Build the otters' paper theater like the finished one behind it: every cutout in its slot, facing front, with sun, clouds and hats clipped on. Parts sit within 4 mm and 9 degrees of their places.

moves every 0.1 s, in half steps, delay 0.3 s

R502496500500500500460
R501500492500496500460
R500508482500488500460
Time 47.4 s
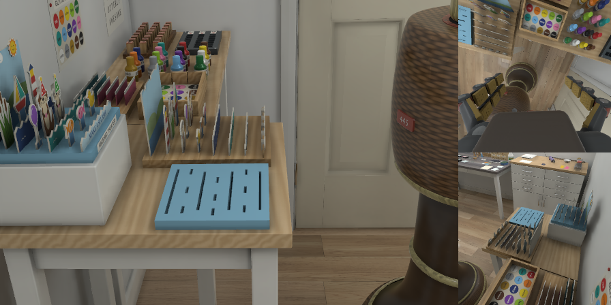C526 R514533557501600500474500597132e602412534

R500520464500478500500
R497528449500468502500
R495538433500462502500
R494546421500462500460
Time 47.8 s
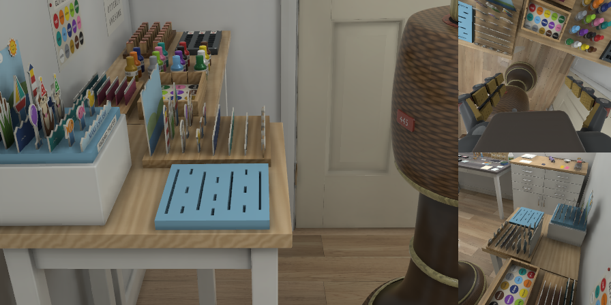C526 R513535554501600500467500594131e601412533

R495552415498462500460
R493552413498462502460
R493554413498462502460
R493552413498462502460
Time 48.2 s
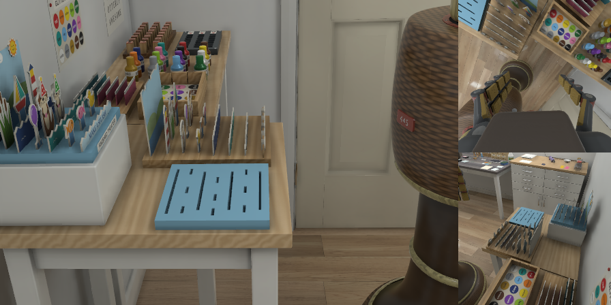C526 R512544539501600501443500582101e596414530

R493552413498460500460
R491552413498460502460
R491552413498462502460
R493556415498462502460
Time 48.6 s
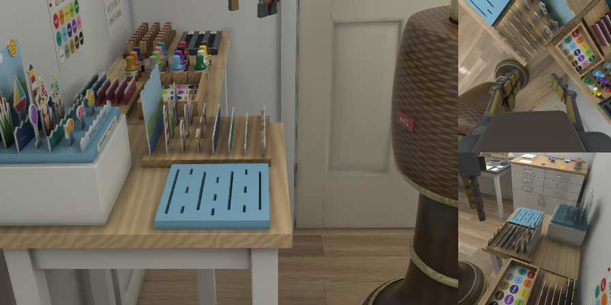C526 R510555522501600501423500564065e589417525

R494558421498462500466
R493562427498460502500
R494562441498462502500
R496560459498462502500
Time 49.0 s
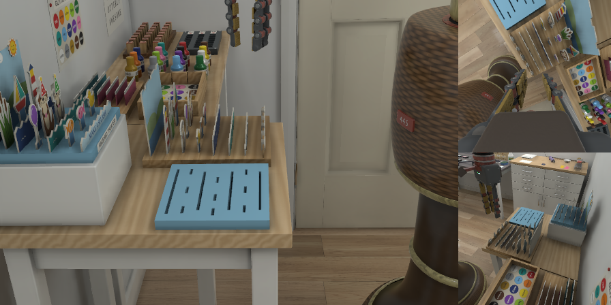C526 R508567505500600501409500542028e580422518

R496546478498464502500
R501534490498470500500
R502520498498480500500
R502510500498488502500
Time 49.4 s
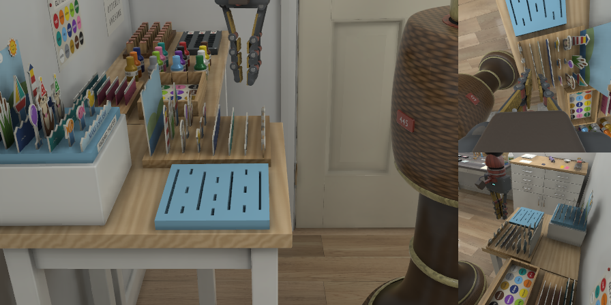C526 R506579495500600500401500516012e572429512

R500502502500494502500
hold
hold
hold
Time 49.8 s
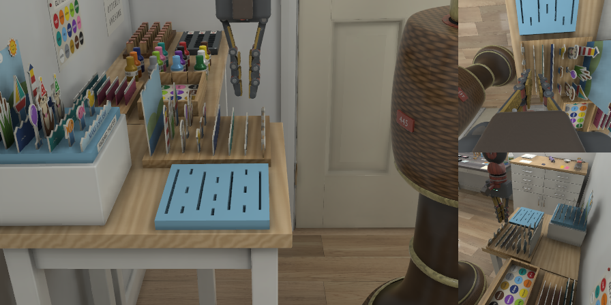C526 R507582495500600500400500506012e570430512

R502498502
hold
R504496504
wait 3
R501512506
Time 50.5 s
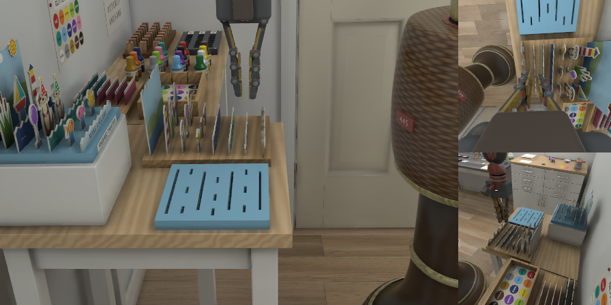C526 R507582495500600500400500506012e570430512

R501528512
R502546516
R500552516
R503556512
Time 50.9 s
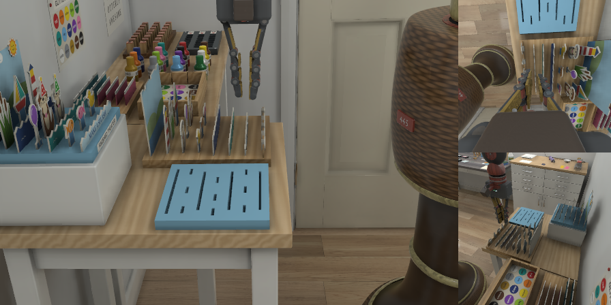C526 R507586496500600500400500506012e568432512

R501554508
R502548504
R502538502
R500524500
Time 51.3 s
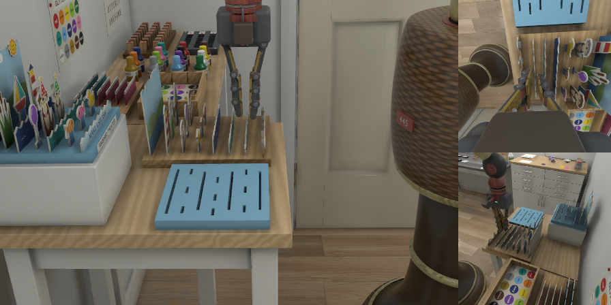C526 R507598498500600500400500506012e562438511

R502512500
R502502502
R502498502
R502498502500498500488
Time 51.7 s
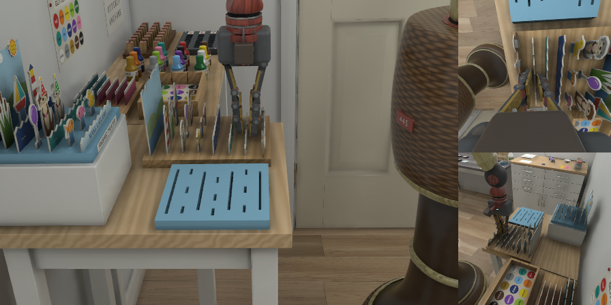C526 R507603498500600500400500506012e558442510

hold
hold
hold
hold
hold
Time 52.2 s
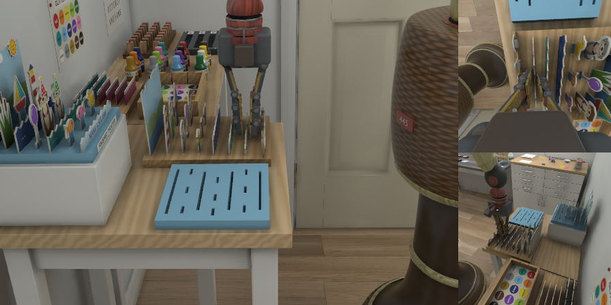C526 R507603498500600500400500505012e558442510

hold
hold
hold
hold
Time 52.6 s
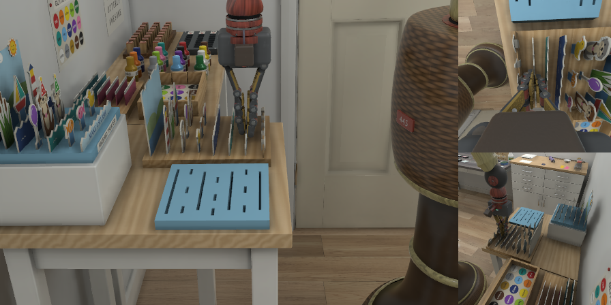C526 R507603498500600500400500505002e558442510

R502480502
R502460500
R502438496
R503430486
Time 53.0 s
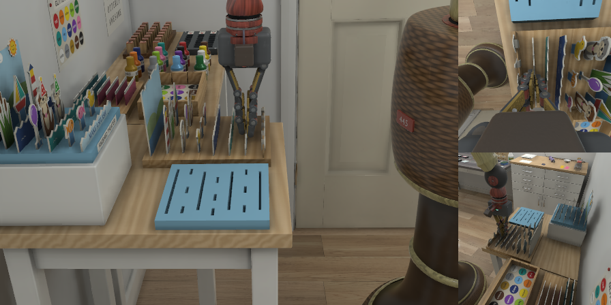C526 R507601498500600500400500505001e558442510

R504438458
R507460428
R508484402
R507498390498502500500
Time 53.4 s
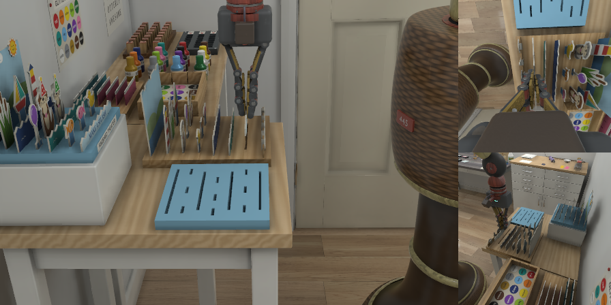C526 R507590494499600500400499505001e566434510

R509504388
R511504389
R511504391
R511506393
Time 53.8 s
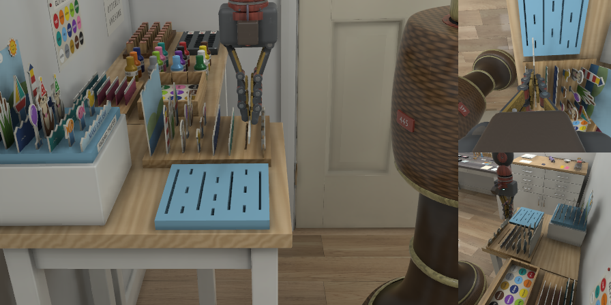C526 R508589473500600501400500506001e567436499

R509516406
R505526426498500500500
R504532458
R502530482
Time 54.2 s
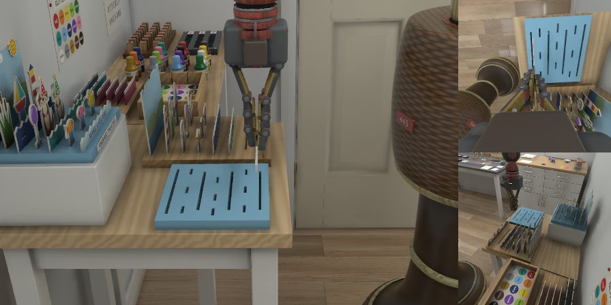C526 R510592450500600501400500506001e567440488

R502520498
R502510502
hold
R502500502
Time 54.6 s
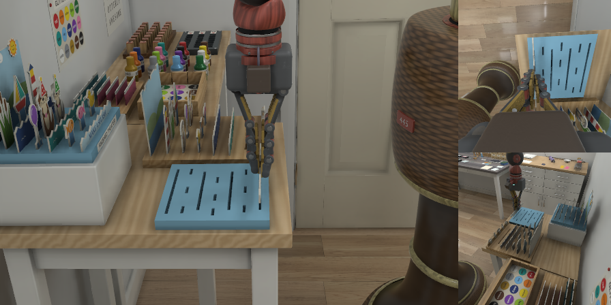C526 R510598446500600500400500506001e564445483

hold
hold
hold
hold
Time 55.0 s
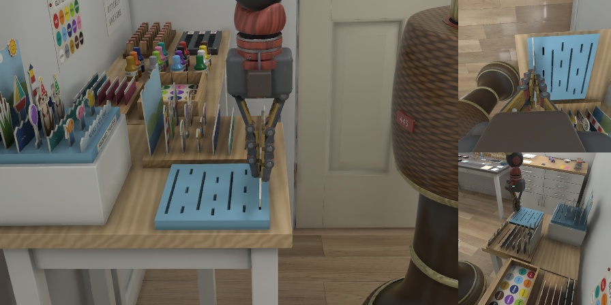C526 R511598446500600500400500506001e564446483

hold
R500494502
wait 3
R502502504
R502506504
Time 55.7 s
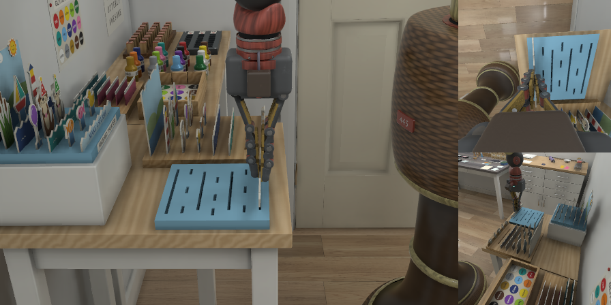C526 R510598446500600500400500506001e564445483

R502508504
R500508502
R502508502
R502508502
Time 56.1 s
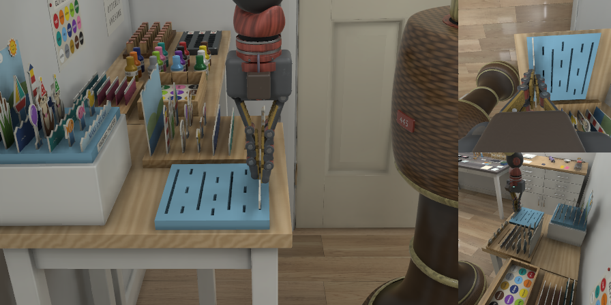C526 R510600446500600500400500506001e563446483

R502506502
R502508502
R502506502
R502504502
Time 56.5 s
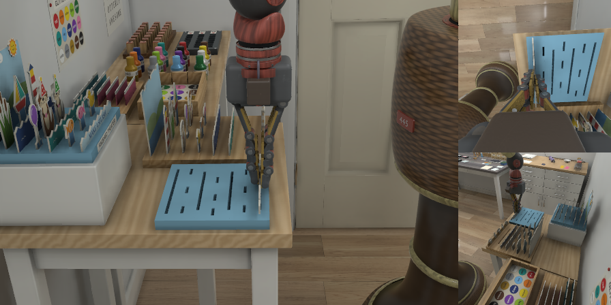C526 R510602446500600500400500506001e562448482

hold
hold
R502498502
hold
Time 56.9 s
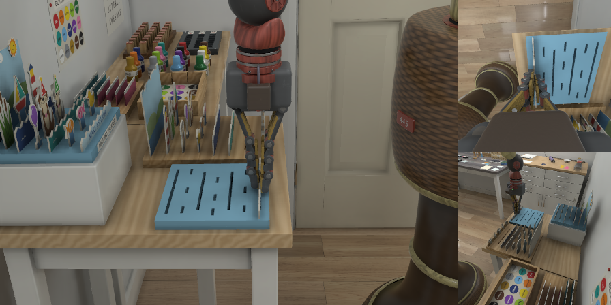C526 R510603446500600500400500506001e562449482

R502498502500500500510
R502498502500500500507
hold
hold
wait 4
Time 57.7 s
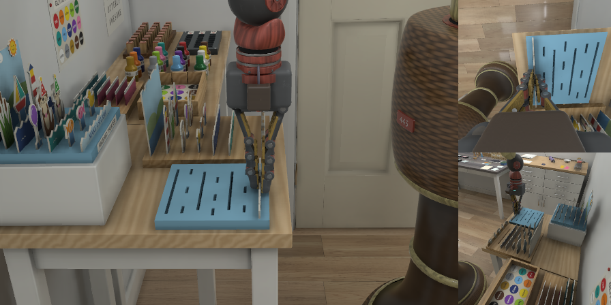C526 R510603446500600500400500506011e562449481

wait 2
R502480502
R502460504
R499436508
R498428518
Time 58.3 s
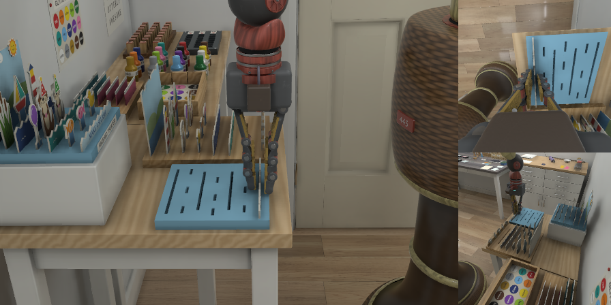C526 R510602446500600500400500506013e562448482

R492436543
R485454573
R480476598
R479488610
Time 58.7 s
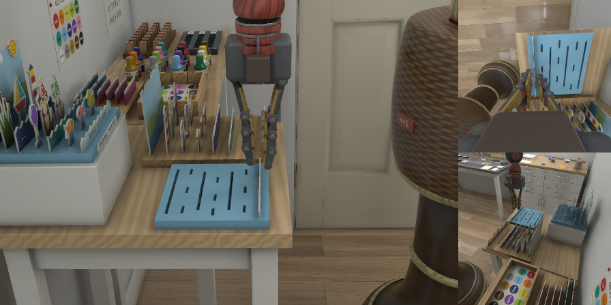C526 R510590449499600500400499506013e567440487

R478496614500498498500
R479494612
R479496612
R479498610
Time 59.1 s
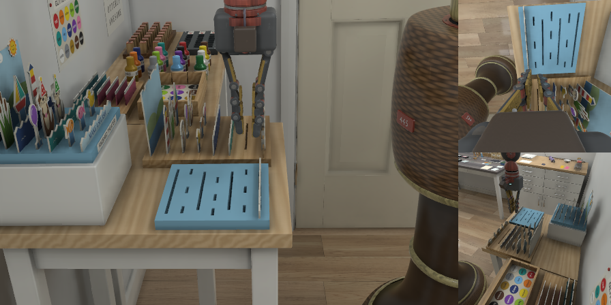C526 R505587470500600499400501505013e566436499

R480506598
R484516581
R491524553
R495526528
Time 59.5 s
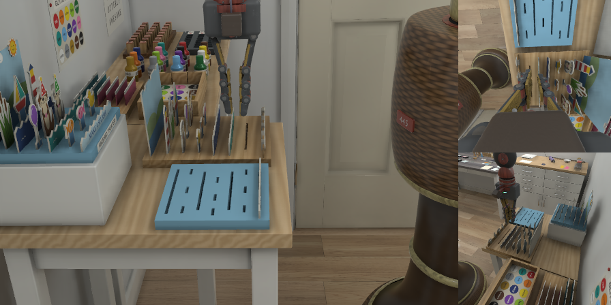C526 R501587491501600499400501505013e564436509

R499518510
R502510502
R502502502
hold
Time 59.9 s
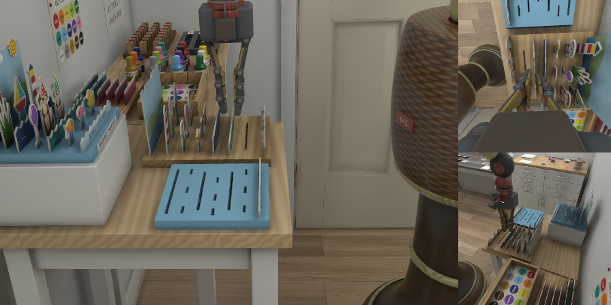C526 R499593498501600499400501505013e560439512

hold
hold
hold
hold
R502498500
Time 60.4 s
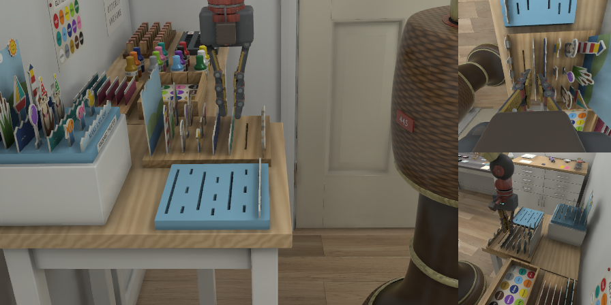C526 R499593498501600500400501505013e560439512

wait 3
R502512500
R502526500
R502536502
R500532502
R504524502
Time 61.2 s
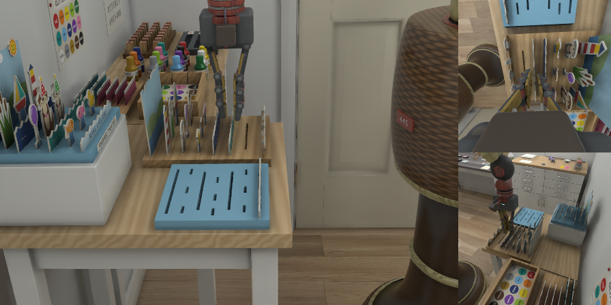C526 R499597498501600500400501505013e558441511

R502510502
R502500502
R502498502
R502498502500500500487
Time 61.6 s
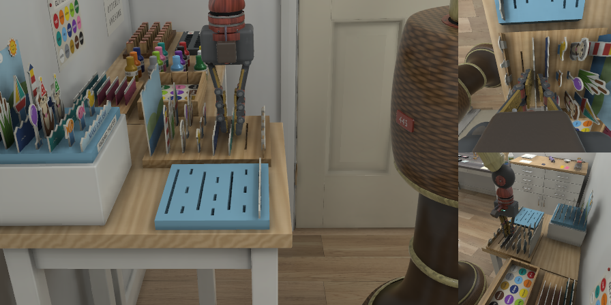C526 R499602498501600500400501505013e555444511

hold
hold
hold
hold
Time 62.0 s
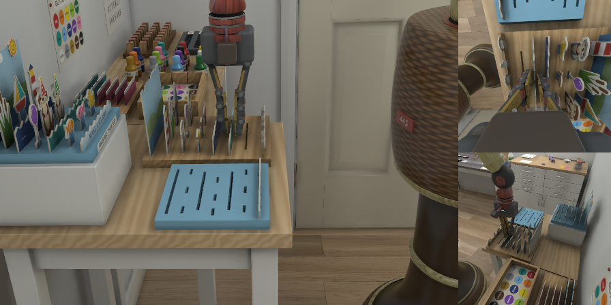C526 R500602498501600500400501505013e555444511

hold
hold
hold
hold
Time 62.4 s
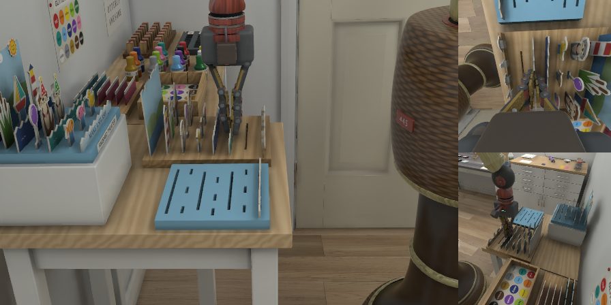C526 R500602498501600500400501505002e555444511

hold
R502478500
R502460496
R501446474
R501450446
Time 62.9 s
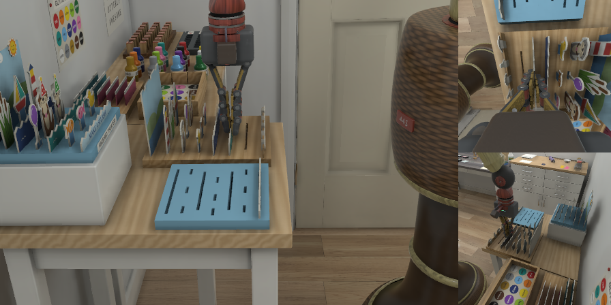C526 R500601498501600500400501505001e556444511

R501464414
R499478393
R500488383
R500490381
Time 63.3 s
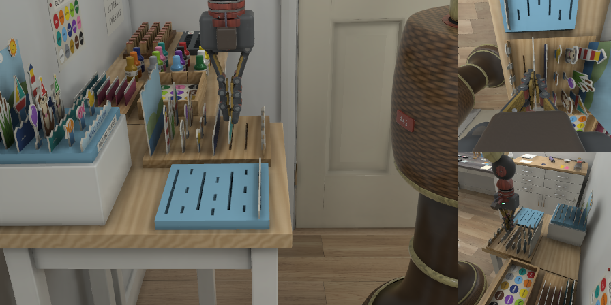C526 R499592488501600500400501505001e560439507

R502490384
R501492388
R500504400
R498516415498502500500
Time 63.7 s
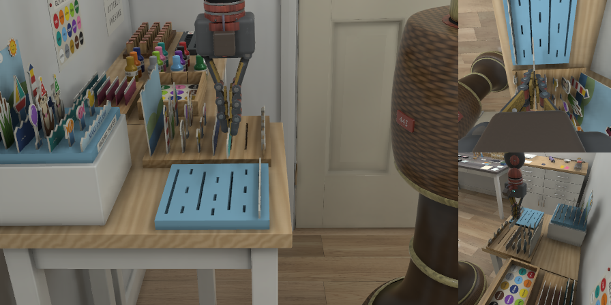C526 R499590465501600501400501505001e561442495

R499526448
R500528476
R502522498
R502510502
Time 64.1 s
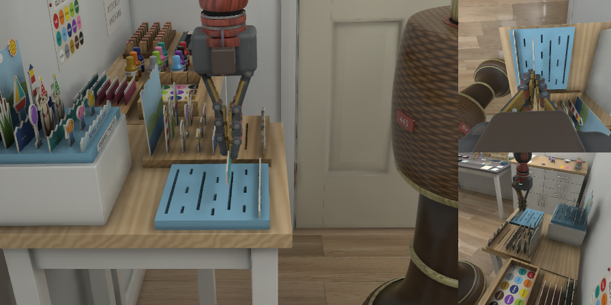C526 R499593448501600501400501506001e560447485

R502502504
hold
hold
R500502502
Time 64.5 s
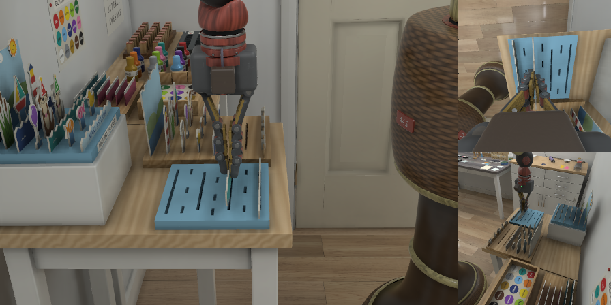C526 R499597446501600500400501506001e558449484

R502506502
R502508502
R502508502
R502508502
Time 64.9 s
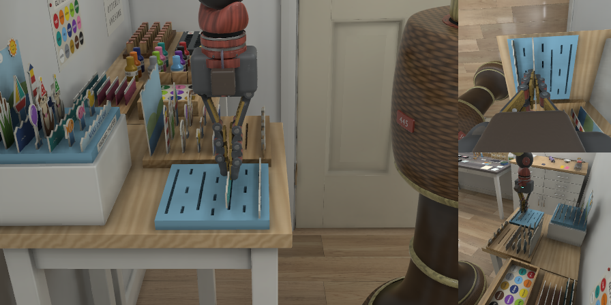C526 R499598446501600500400501506001e558450484

R502508502
R502506502
R502508502
R502510502
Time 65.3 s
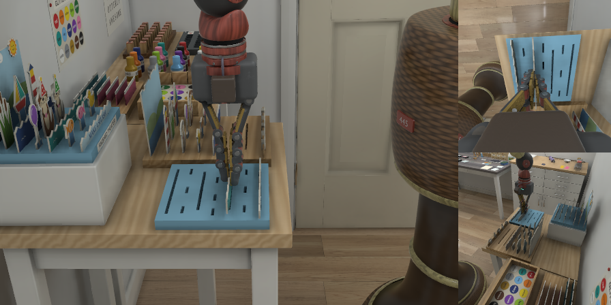C526 R499600446501600500400501506001e557451483

R500506500
R502500502
hold
hold
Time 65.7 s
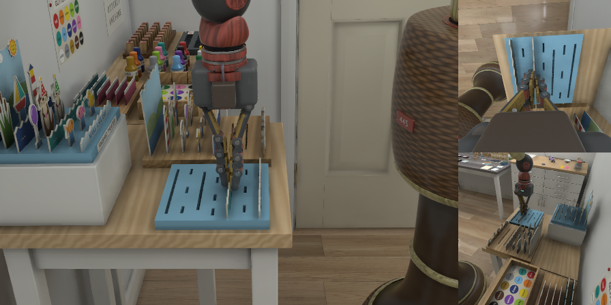C526 R499602446501600500400501506001e556452483

R502500502500500500510
R502500502500500500507
hold
hold
hold
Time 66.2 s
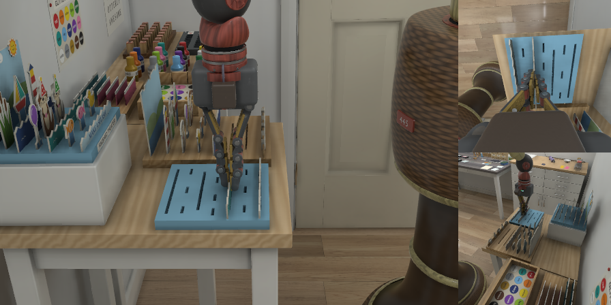C526 R499602446501600500400501506003e556452483

hold
hold
hold
hold
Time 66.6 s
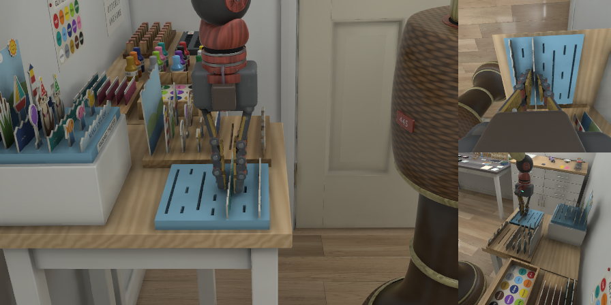C526 R499603446501600501400501506013e556453482

R500480502
R500460504
R499438508
R502430520
R497436546
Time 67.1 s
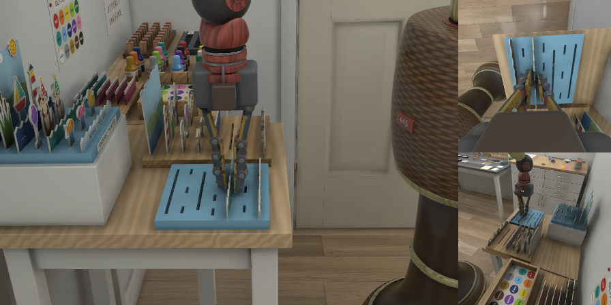C526 R498599446501600500400501506013e558451483

R492452576
R490472599
R487484609
R487490611
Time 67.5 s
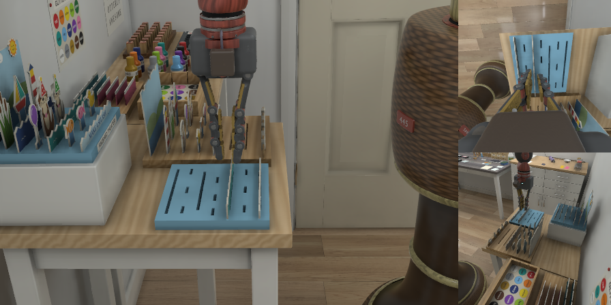C526 R498589452501600500400501506013e562442490

R489492611
R489492611
R489494609
R490502596
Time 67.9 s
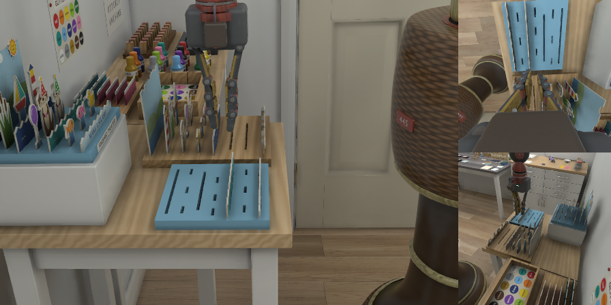C526 R495586473501600500400501506013e561439502

R492512578502498500500
R495522550
R497522528
R501518510
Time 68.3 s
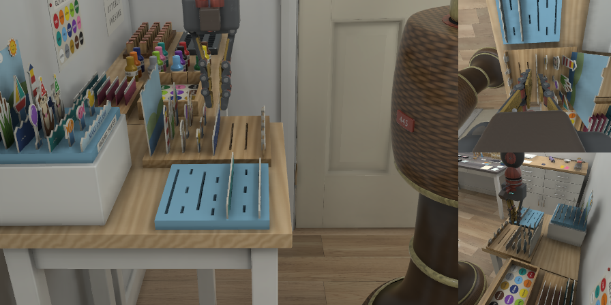C526 R493586493501600500400501506013e560438511

R502510504
hold
hold
hold
